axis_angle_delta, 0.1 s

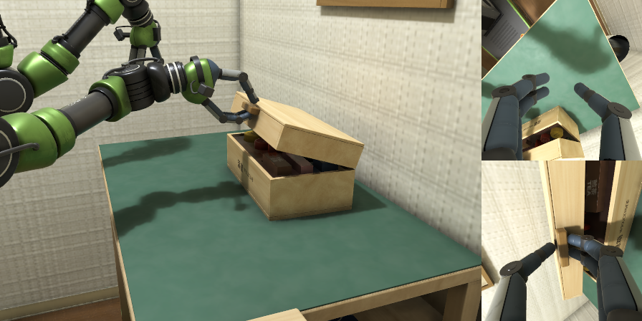R 583 48 191, 86 -5 -50, -50 3 -87, 18, tips 0 -18 146, 12 17 147, -12 17 146. L 427 351 202, 0 0 -100, 68 73 0, 36, tips 0 27 145, 12 -26 146, -12 -26 146. Base. Camera 268 -795 397, 32 89 -34, 94 -34 0

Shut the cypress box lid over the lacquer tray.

right position: -0.8 0.1 -1.4; rotation: -0.08 -1.00 0.00 3.6; gripper: 1.8; thumb: 0.0 0.0 0.0; index: 0.0 0.0 0.0; middle: 0.0 0.0 0.0
left position: 0.0 0.0 0.0; gripper: 3.7; thumb: 0.0 0.0 0.0; index: 0.0 0.0 0.0; middle: 0.0 0.0 0.0
base: 0.0 0.0 0.0
